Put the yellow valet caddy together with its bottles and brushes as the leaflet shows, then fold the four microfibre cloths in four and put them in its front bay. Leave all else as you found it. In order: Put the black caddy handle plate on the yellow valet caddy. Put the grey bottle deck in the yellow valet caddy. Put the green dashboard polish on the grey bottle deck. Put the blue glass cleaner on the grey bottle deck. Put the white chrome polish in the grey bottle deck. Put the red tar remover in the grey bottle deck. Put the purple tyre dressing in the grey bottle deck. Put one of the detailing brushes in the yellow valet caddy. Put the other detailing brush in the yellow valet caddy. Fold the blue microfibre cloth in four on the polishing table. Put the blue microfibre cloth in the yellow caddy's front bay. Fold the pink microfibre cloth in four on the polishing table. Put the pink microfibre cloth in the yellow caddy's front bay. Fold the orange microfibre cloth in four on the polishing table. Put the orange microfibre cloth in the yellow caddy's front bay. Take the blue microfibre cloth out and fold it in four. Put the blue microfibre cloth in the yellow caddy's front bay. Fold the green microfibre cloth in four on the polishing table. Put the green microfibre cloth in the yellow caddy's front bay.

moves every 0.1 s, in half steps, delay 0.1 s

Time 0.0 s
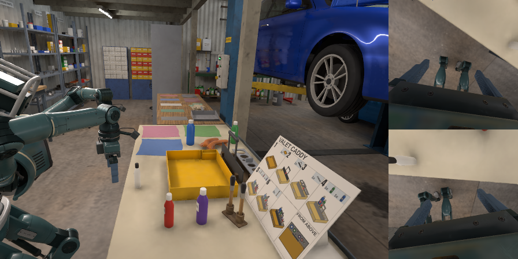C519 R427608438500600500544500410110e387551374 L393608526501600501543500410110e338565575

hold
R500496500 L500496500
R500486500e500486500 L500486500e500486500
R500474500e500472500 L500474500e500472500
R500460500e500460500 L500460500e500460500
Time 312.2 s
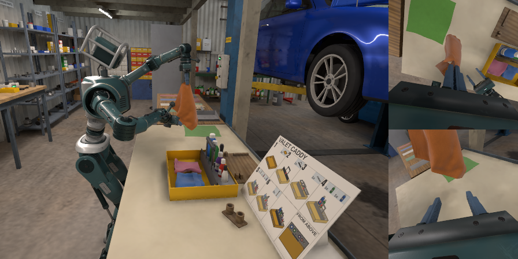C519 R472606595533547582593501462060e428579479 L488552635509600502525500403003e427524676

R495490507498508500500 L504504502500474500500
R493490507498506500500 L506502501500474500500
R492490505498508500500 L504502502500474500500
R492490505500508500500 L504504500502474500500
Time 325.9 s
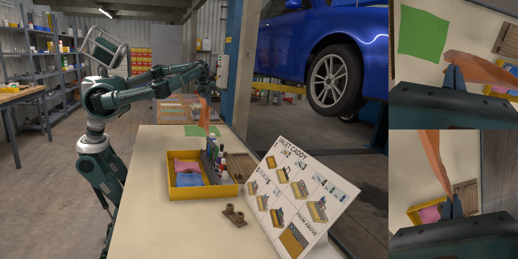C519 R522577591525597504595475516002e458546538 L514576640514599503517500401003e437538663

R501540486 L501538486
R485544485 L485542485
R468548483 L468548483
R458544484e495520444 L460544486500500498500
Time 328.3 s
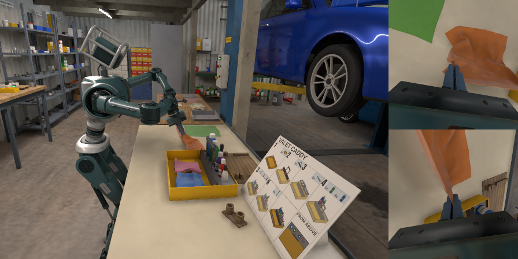C519 R484619581541591507590458515002e450569503 L475620630529596505517500401003e430543691

R467538493501500490500 L465540493501500494500
R467540493501500490500 L465542493501500494500
R465540493501500490500 L463542493501500492500
R465540493501500490500 L465540493501500492500
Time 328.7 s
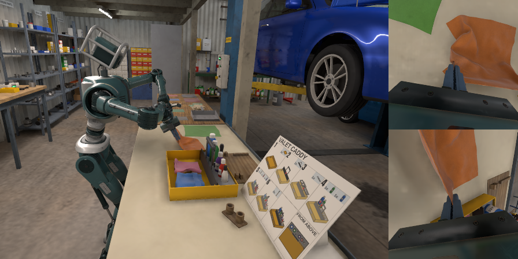C519 R477627579548588508586452514002e449573500 L468628628534594506517500401003e430546691

R465540493501500490500 L463542493501500492500
R465540493501500490500 L463542493501500492500
R465538493501500488500 L463540495503500492500
R465538493501498488500 L463540495503500492500
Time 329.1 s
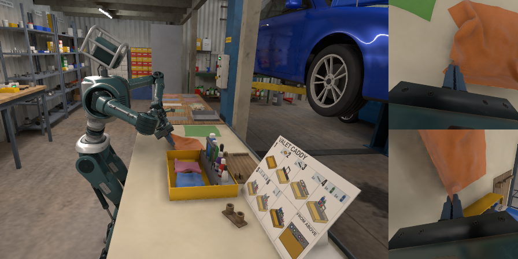C519 R470635578554584509582445514002e447579499 L461637627540592506517500401003e433550690

R461536494503498488500e492528501 L461540494503500492500e516526478
R459532492503500488500e492528503 L459534492501500490500e516526476
R459524492503500488500 L459528492501500490500
R474514496 L471516495
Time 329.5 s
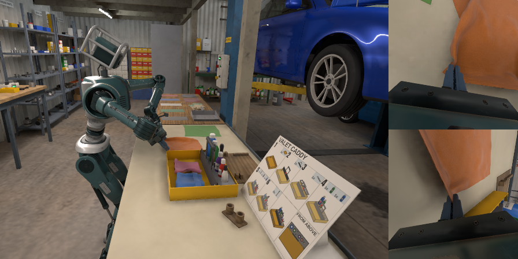C519 R461642577562578511577438513002e445585499 L453644626546588508517500401003e436556685

R490506499
hold
R500500500
hold
hold
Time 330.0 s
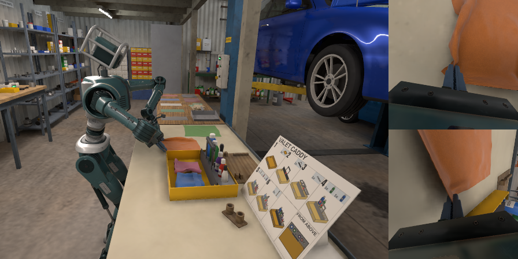C519 R459644576563577511576436513002e444588499 L450646625547588508517500401003e437558684

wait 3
L500502500
hold
hold
L500502500
hold
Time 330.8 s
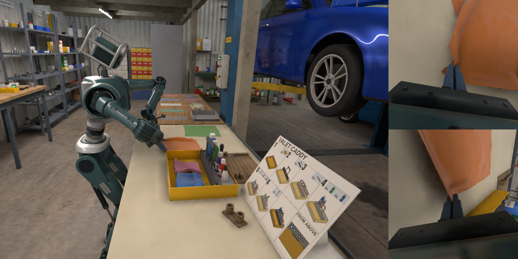C519 R459644577563577511576436513002e444588499 L450646625547588508517500401003e437558684

hold
hold
L498500504500500500529
L499500510
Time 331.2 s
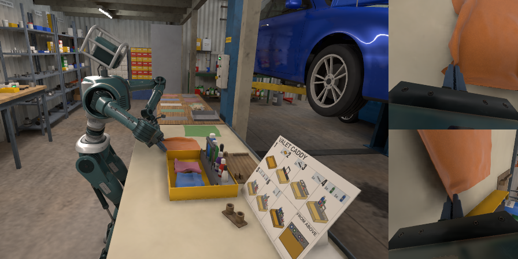C519 R459644577563577511576436513002e444588499 L450646625547588508517500401004e437559683

L497500514
L497500514
L499500512
L499500510
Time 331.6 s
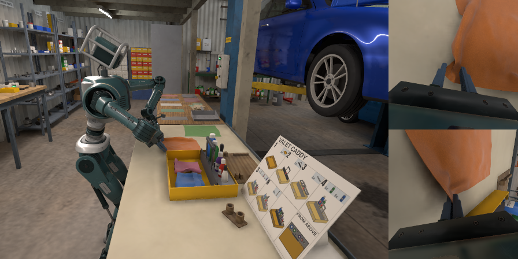C519 R459644577563577511576436513002e444588499 L450646628547588508517500401032e436558686

hold
L498502502
hold
hold
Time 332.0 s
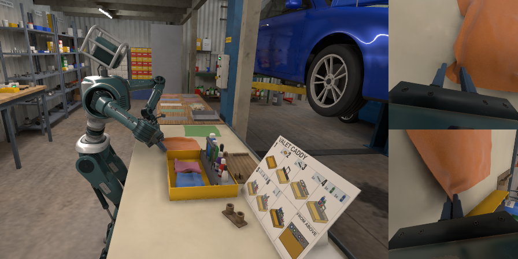C519 R459644576563577511576436513002e444588499 L449646629547588508517500401032e435558687

hold
L500490500
L498480502
L498478504
L499482508
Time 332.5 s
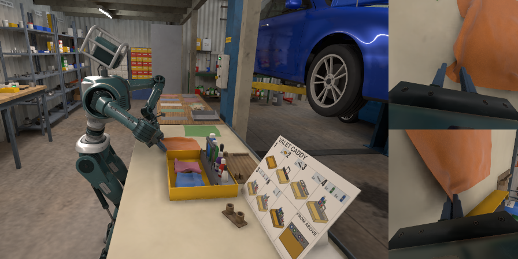C519 R459644576563577511576436513002e444588499 L449644629547588508517500401032e435557688

L495490515
L494496519
L492500523
L492502523
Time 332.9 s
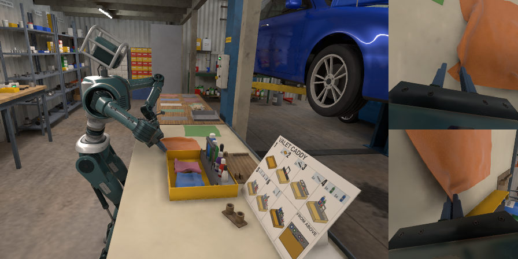C519 R459644577563577511576436513002e444588499 L448642632547588508517500401032e433555691

L494508519
L497516512
L497522508
L499522506
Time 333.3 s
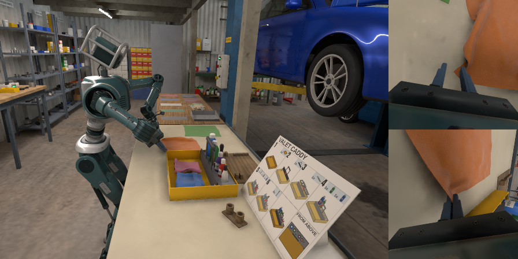C519 R459644577563577511576436513002e444588499 L447644636547588508517500401032e431555694

L498514504
hold
hold
hold
L500502500
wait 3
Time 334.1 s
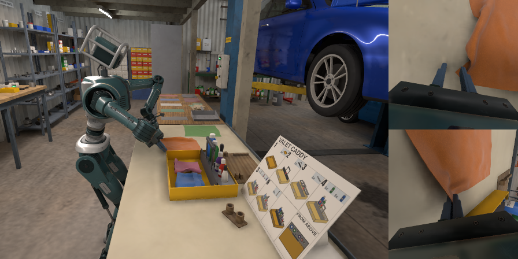C519 R459644576563577511576436513002e444588499 L447646636547588508517500401032e431558694

L500504500
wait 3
L496504502
L495502507
L491504511
L491504513
L489502515
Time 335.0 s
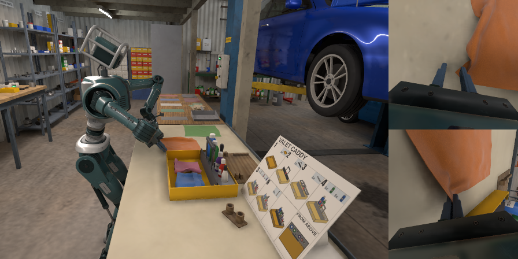C519 R459644576563577511576436513002e444588499 L446646637548588508517499401032e430558695

L489504515
L491504513
L491504513
L491504513
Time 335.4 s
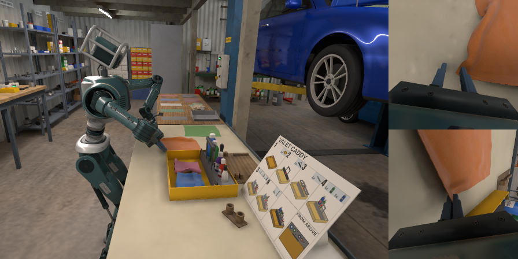C519 R459644577563577511576436513002e444588499 L444646640548588507517499401032e429558698

hold
hold
hold
hold
R500500500500500500516
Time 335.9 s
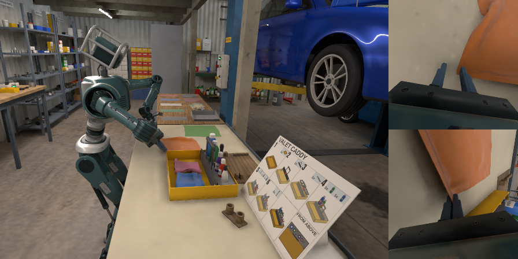C519 R459644577563577511576436513002e444588499 L443646641548588507517499401032e428558699

hold
hold
R500500500
hold
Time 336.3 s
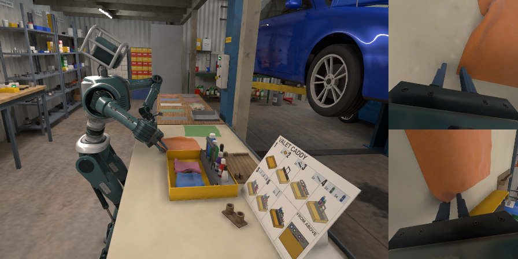C519 R459644577563577511576436513018e444588499 L443646641548588507517499401032e428558699

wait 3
R495496494 L500496500e498502502
R489490491 L500488500e493504511
R487488489 L500480500e489502515
R487490489 L500480500e491498513
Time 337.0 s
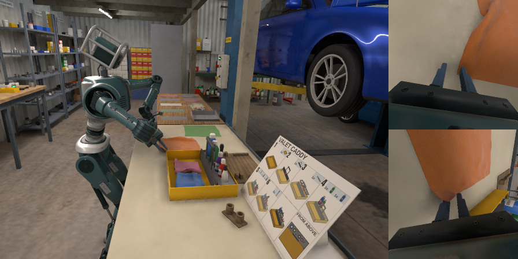C519 R458643576563577511576436513018e444588498 L443645641547588508517500401032e427558700

R489492491 L502480500e493492509
R493496495 L500482500500502500500
R498498498 L500488500
hold
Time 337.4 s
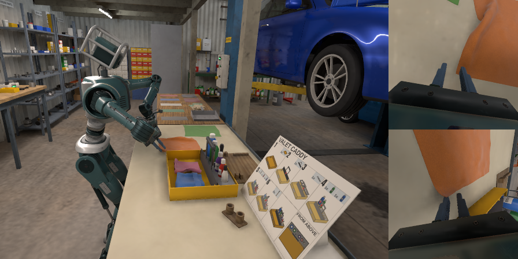C519 R456641574563577511576436513018e443587497 L443641641547588508517500401032e425557702

hold
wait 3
L500500498
hold
hold
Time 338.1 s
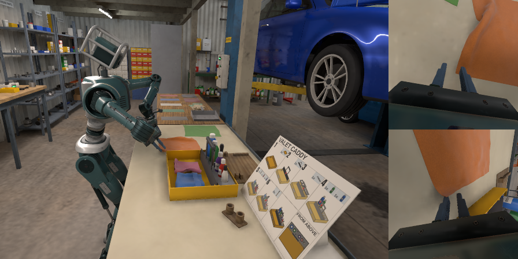C519 R456641574563577511576436513018e443587497 L443641641547588507516500401032e425556702

hold
R502492500499500506518 L512492503494488505504
R504490500 L522484504489476507500
L518486502
L506494499496492502500
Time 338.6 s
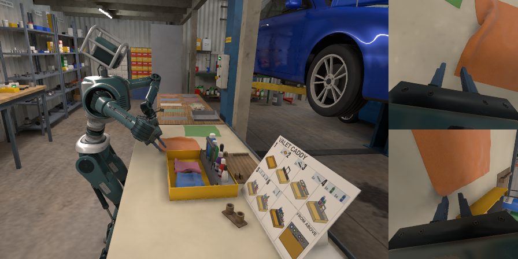C519 R456640574561579511577438513028e443586496 L445639642544589508524496403036e424555704

hold
L500500500500500500500
hold
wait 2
R493502493497502510500 L510490501494488505500
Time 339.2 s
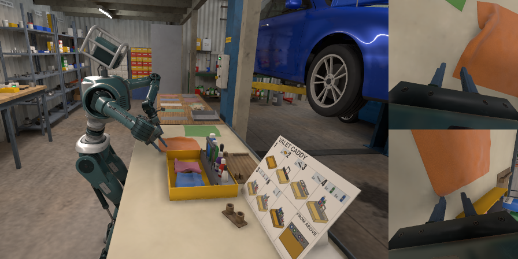C519 R456640574561579511577438513036e443585496 L446638642543590508527495404036e424555704

R489504487496502518500 L522482502489476509500
R486504483496500520500 L530476503485470511500
R484506483498500520500 L530476503485470509500
R484504483498500522500 L530476503485470509500
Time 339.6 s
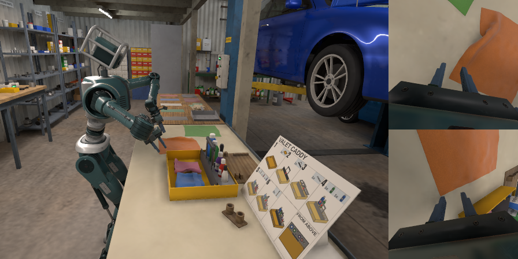C519 R454640572553585508583447514036e442584494 L450635642537592507540491409036e422554706

R485506485496500522500 L528478501487470511500
R484506483496502522500 L526482500489468509500
R487502485496502522500 L524486498491468509500
R501482494496500520500 L522490496493468509500
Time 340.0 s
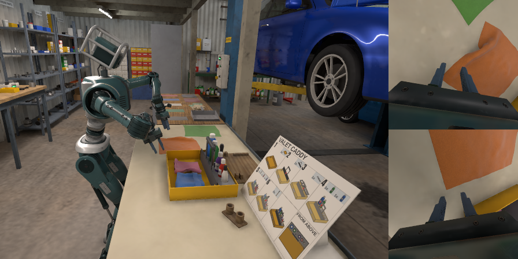C519 R451642568539592506591461515036e440581491 L456631642529595506560486421036e421552707

R515462505496500518500 L522490494495466507500
R521452508496500518500e517460508 L521492492495466507500
R523454510498500518500 L520492494495468507500e513494485
R530462515498500516500 L520490494493468507500
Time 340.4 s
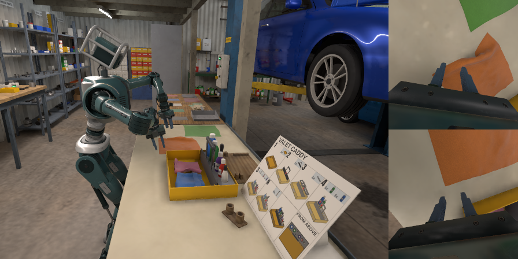C519 R453635568525597504595474516036e442575491 L460629641522597507578487439036e423552704

R534472521499500512500 L522490494493466507500
R541482526499500510500 L521492492493466509500
R545484528499500510500 L521492492495468509500
R545486528499500510500 L520490494495468507500
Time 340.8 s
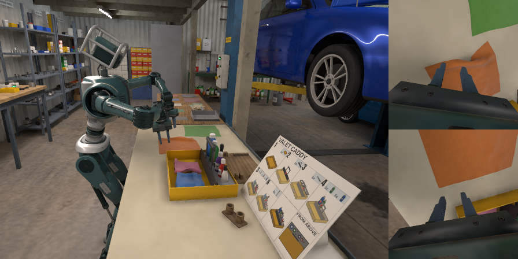C519 R460629572516599503597484516036e446571496 L464627640515599507591489460036e426552701

R545486528499500508500 L520490494495466507500
R545486528499500508500 L519490492495466507500
R545486528499500508500 L521492492493466507500
R545486528499500508500 L521492492493468507500
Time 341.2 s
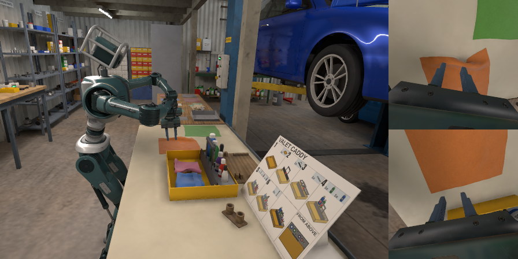C519 R469626578509600501598491516036e451570503 L469625638508600506598493484036e428553698

R545486528499500508500 L521490492495468507500
R545486528499500508500 L519490492495468509500
R540486524499500508500 L519492492495468507500
R526490518 L514496495496480504500
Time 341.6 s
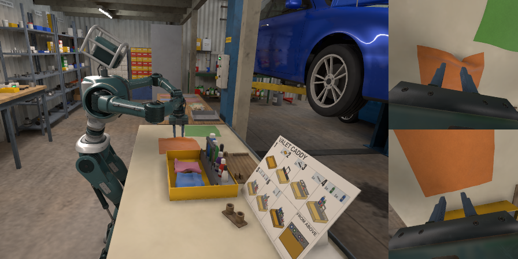C519 R479623583502600500599498516036e455569512 L473623636502600502600498507036e430553695

hold
R500500500500500500500
L498498500
hold
